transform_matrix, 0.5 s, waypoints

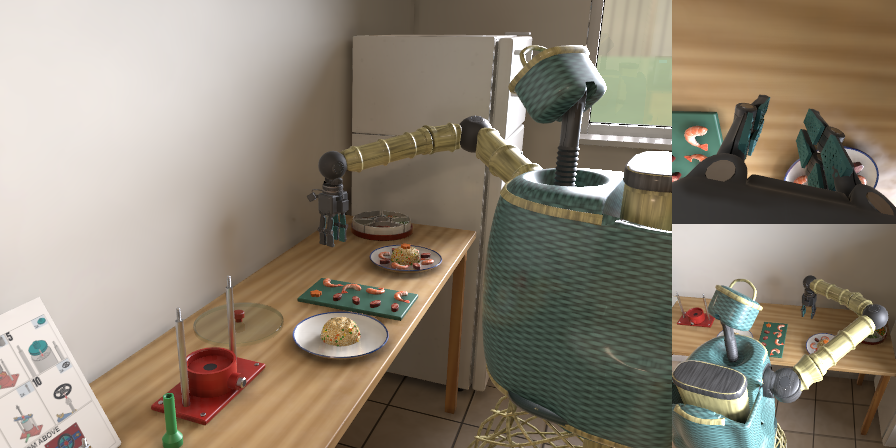R 758 -173 94, 1 -1 -100, -11 -99 1, 48. Base. Camera -232 1349 717, 52 -80 -30, -84 -54 0
matrix: 0.994 -0.110 0.007 0.758 -0.110 -0.994 -0.015 -0.173 0.009 0.014 -1.000 0.094; gripper: 0.048
base: 0.000 0.000 0.000

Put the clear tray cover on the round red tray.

matrix: 0.994 -0.109 0.009 0.749 -0.109 -0.994 -0.007 0.007 0.009 0.006 -1.000 0.094
